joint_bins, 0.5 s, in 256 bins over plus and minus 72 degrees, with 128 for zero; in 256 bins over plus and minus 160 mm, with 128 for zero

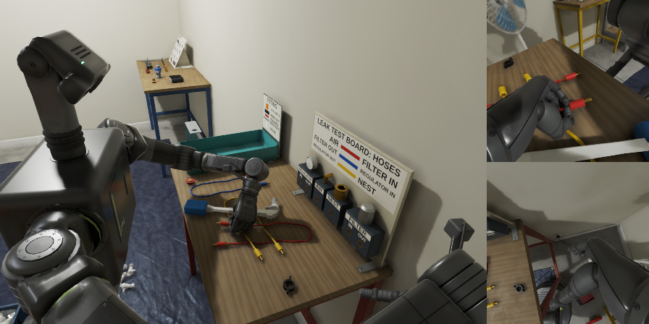R joints 90 50 -73 66 96 -87 56, 571 -305 1053, -30 62 -72, 74 -32 -59, 96, tips 15 -12 123, 21 106 124, 4 106 125, -13 107 122, -28 104 102. L joints 42 41 -47 93 100 -95 -47, 345 169 848, -45 5 -89, 11 99 0, 0, tips 18 -40 104, 19 -50 107, 7 -43 64, -10 -41 59, -21 -40 53. Torso joints 304. Base. Camera 258 -570 1549, 15 85 -51, 98 -18 0

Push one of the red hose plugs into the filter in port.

128 128 128 128 128 128 128 255 128 128 128 128 128 128 128 128 128 128 128 128 128 128 128 136 130 133 136 136 121 141 0 127 135 133 126 122 133 128 127 126 128 127 126 128 127 126 128 128 128 128
